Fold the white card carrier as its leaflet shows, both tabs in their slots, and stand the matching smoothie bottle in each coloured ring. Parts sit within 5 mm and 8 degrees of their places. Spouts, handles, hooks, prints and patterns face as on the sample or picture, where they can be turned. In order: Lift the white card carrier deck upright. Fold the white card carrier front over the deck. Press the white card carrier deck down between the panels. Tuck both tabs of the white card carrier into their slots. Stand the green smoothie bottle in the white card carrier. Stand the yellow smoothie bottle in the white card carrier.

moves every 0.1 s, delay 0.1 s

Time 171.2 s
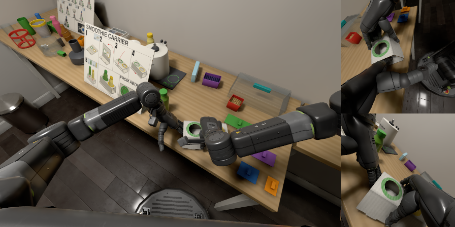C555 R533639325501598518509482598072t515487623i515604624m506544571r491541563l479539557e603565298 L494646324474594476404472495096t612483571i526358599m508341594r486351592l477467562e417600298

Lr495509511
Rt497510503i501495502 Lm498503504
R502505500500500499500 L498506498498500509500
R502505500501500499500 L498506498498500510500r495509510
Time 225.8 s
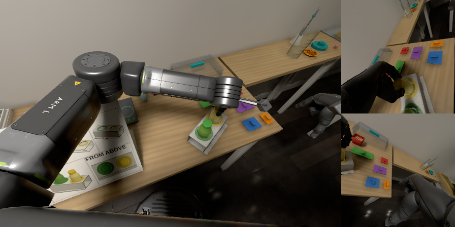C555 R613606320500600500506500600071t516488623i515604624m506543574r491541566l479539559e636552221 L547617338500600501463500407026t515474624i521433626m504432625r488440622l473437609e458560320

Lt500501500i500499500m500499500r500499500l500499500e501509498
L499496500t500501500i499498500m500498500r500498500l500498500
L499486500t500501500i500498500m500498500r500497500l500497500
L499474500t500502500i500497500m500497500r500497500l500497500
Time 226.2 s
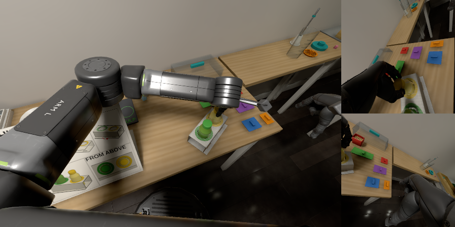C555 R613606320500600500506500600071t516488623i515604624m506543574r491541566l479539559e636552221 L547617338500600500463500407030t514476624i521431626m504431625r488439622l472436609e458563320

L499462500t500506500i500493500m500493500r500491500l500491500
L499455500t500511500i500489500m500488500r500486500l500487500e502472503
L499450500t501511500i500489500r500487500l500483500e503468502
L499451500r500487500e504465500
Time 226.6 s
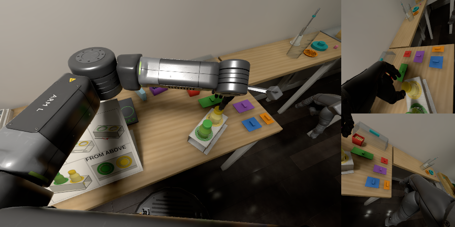C555 R613606320500600500506500600071t516488623i515604624m506543574r491541566l479539559e636552221 L547603338500600500463500407042t514482624i521425626m504424625r488430622l472427609e458555321

L499467499e504475499
Lt500501500e501490500
hold
hold
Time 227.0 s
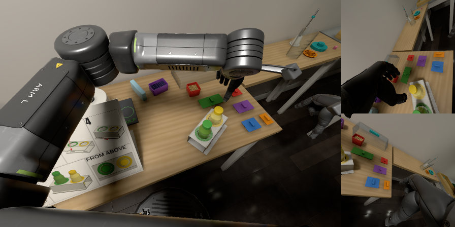C555 R613606320500600500506500600071t516488623i515604624m506543574r491541566l479539559e636552221 L547590338500600500463500407056t515489624i521418626m504418625r488417622l472415609e458546321

hold
hold
hold
hold
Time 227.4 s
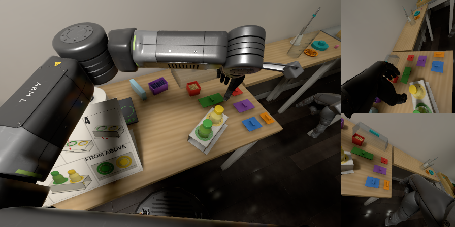C555 R613605320500600500506500600071t516488623i515604624m506543574r491541566l479539559e636552221 L547589338500600500463500407056t515489624i521418626m504418625r488417622l472415609e458545321

hold
hold
hold
hold
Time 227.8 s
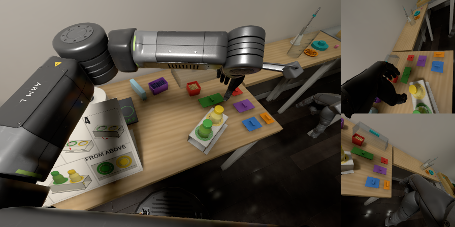C555 R613605320500600500506500600071t516488623i515604624m506543574r491541566l479539559e636552221 L547589338500600500463500407056t515489624i521418626m504418625r488417622l472415609e458545321

hold
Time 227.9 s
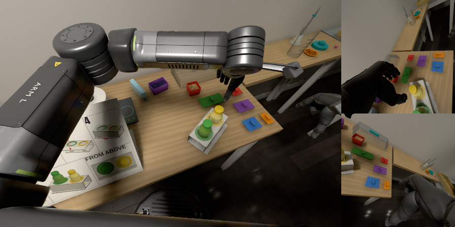C555 R613605320500600500506500600071t516488623i515604624m506543574r491541566l479539559e636552221 L547589338500600500463500407056t515489624i521418626m504418625r488417622l472415609e458545321

hold
hold
hold
hold
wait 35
done
